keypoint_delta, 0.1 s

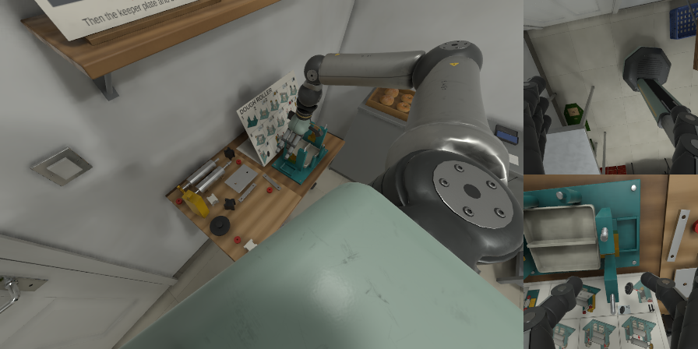R 143 597 565, -6 100 3, -64 -1 -76, 63, tips 0 -40 148, 23 94 137, 0 41 149, -23 94 136. L -521 188 -150, 2 100 1, 81 -2 59, 126, tips 0 76 145, 23 -74 147, 0 -74 147, -23 -74 147. Base. Head -36 56. Camera 766, 0 83 55, 100 0 0

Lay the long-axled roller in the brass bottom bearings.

R500500500539501547460499453t500467498i500485509m500530498r500485509 L500500500500500500500500500 B500500500 E501500
